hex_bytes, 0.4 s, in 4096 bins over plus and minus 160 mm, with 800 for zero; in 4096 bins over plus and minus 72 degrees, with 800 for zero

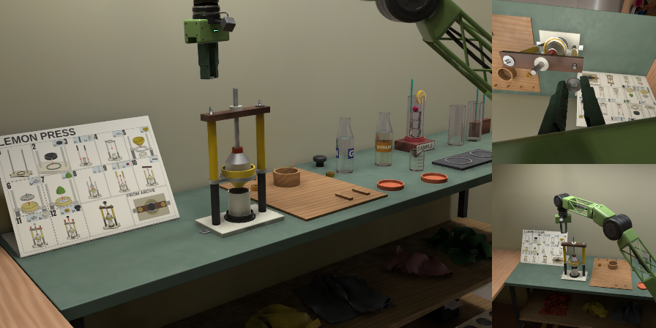R -91 162 1402, 0 100 -1, -57 0 -82, 21. Base. Camera 536, -1 25 97, 100 3 0

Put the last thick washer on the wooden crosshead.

80381694E800800800D2E804803800
